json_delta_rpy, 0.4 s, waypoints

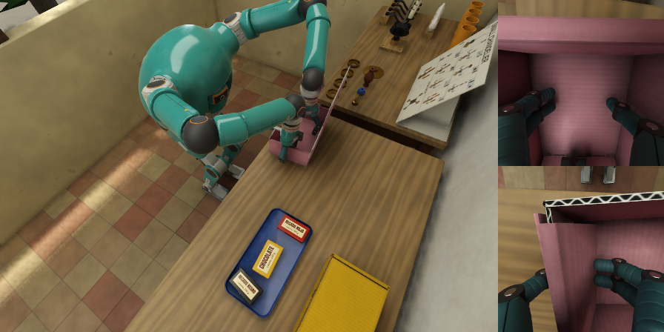R 517 -98 18, 1 -5 -100, -8 100 -5, 31, tips 0 -24 129, 12 24 131, -12 24 131. L 516 48 19, 0 0 -100, 100 4 0, 75, tips 0 47 146, 12 -46 146, -12 -46 146. Base. Camera 715 -604 785, -32 43 -84, 85 52 -6

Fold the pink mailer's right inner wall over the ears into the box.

{"right": {"position": {"x": 1.9, "y": -1.3, "z": 0.7}, "rotation": {"roll": 0.8, "pitch": -2.2, "yaw": 0.0}, "grip": 0.15, "thumb": {"thumb_x": 0.0, "thumb_y": 11.1, "thumb_z": 1.0}, "index": {"index_x": 0.0, "index_y": -1.0, "index_z": 0.1}, "middle": {"middle_x": 0.0, "middle_y": -1.9, "middle_z": -0.8}}, "left": {"position": {"x": 0.1, "y": 0.3, "z": -9.9}, "rotation": {"roll": 0.2, "pitch": 0.0, "yaw": 0.1}, "thumb": {"thumb_x": 0.0, "thumb_y": -0.7, "thumb_z": -0.5}, "index": {"index_x": 0.0, "index_y": 2.9, "index_z": 1.0}, "middle": {"middle_x": 0.0, "middle_y": -0.3, "middle_z": 0.8}}, "base": {"forward": -0.1, "left": -0.1, "turn_left": 0.0}}
